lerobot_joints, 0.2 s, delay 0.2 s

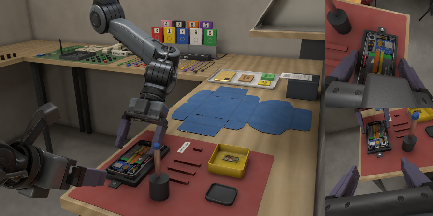R joints -11 40 -13 86 -72 7 168, 272 -216 103, 0 82 -57, 100 0 -1, 90. L joints -11 8 -17 86 -59 -36 -20, 271 -7 48, 1 -68 -73, -100 -1 0, 90. Torso joints 707. Base. Camera 641 -583 426, -42 83 -37, 89 45 -2
{"right_j1.pos": -10.7, "right_j2.pos": 39.9, "right_j3.pos": -12.5, "right_j4.pos": 85.9, "right_j5.pos": -72.0, "right_j6.pos": 6.5, "right_j7.pos": 168.1, "right_grip.pos": 95, "left_j1.pos": -11.5, "left_j2.pos": 7.5, "left_j3.pos": -16.5, "left_j4.pos": 85.7, "left_j5.pos": -59.5, "left_j6.pos": -36.1, "left_j7.pos": -19.5, "left_grip.pos": 95, "t1.pos": 706.9, "forward.pos": 0.0, "left.pos": 0.0, "turn_left.pos": 0.0}

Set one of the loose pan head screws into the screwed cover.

{"right_j1.pos": -10.7, "right_j2.pos": 39.9, "right_j3.pos": -12.5, "right_j4.pos": 85.9, "right_j5.pos": -72.0, "right_j6.pos": 6.5, "right_j7.pos": 168.1, "right_grip.pos": 95, "left_j1.pos": -11.4, "left_j2.pos": 7.5, "left_j3.pos": -16.8, "left_j4.pos": 85.0, "left_j5.pos": -58.8, "left_j6.pos": -35.9, "left_j7.pos": -20.2, "left_grip.pos": 95, "t1.pos": 706.9, "forward.pos": -0.1, "left.pos": 0.1, "turn_left.pos": 0.0}
